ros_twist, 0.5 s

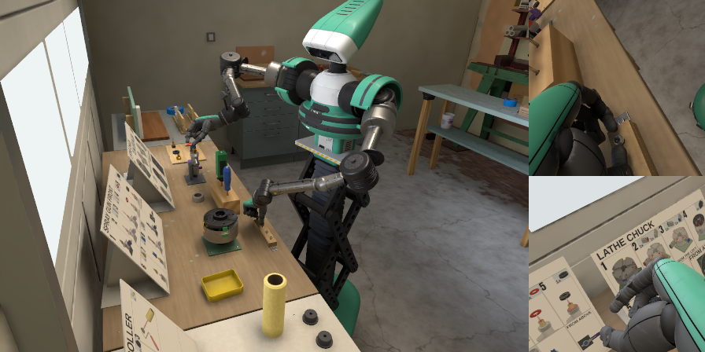R 503 -222 323, 74 25 -62, 34 -94 3, 7, tips 15 31 125, 16 63 125, 6 43 74, -10 40 66, -22 39 59. L 345 -14 20, 1 0 -100, 27 96 1, 7, tips 17 -31 106, 18 -63 107, 6 -43 75, -10 -40 66, -22 -39 60. Base. Camera 1074 959 832, -55 -71 -45, -80 60 3

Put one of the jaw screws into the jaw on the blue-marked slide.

right_twist: {linear: {x: 0.000, y: 0.000, z: 0.000}, angular: {x: 0.00, y: 0.00, z: 0.00}}
right_gripper: {position: 0.007}
right_thumb: {thumb_x: 0.000, thumb_y: 0.000, thumb_z: 0.000}
right_index: {index_x: 0.000, index_y: 0.000, index_z: 0.000}
right_middle: {middle_x: 0.000, middle_y: 0.000, middle_z: 0.000}
right_ring: {ring_x: 0.000, ring_y: 0.000, ring_z: 0.000}
right_little: {little_x: 0.000, little_y: 0.000, little_z: 0.000}
left_twist: {linear: {x: -0.002, y: 0.003, z: 0.013}, angular: {x: 0.00, y: 0.00, z: 0.00}}
left_gripper: {position: 0.008}
left_thumb: {thumb_x: 0.000, thumb_y: 0.000, thumb_z: 0.000}
left_index: {index_x: 0.000, index_y: 0.000, index_z: 0.000}
left_middle: {middle_x: 0.000, middle_y: 0.000, middle_z: 0.000}
left_ring: {ring_x: 0.000, ring_y: 0.000, ring_z: 0.000}
left_little: {little_x: 0.000, little_y: 0.000, little_z: 0.000}
cmd_vel: {linear: {x: 0.000, y: 0.000}, angular: {z: 0.000}}
